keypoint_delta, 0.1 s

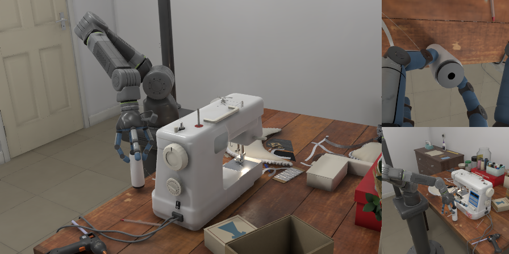R -204 596 1288, 8 93 -37, -98 0 -22, 33, tips 0 -24 146, 101 0 140, 0 26 146, -101 0 140. Camera 718, -2 36 93, 100 5 0

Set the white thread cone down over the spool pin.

R500443499487500497515500503t500512495i497500501m500482492r503500501
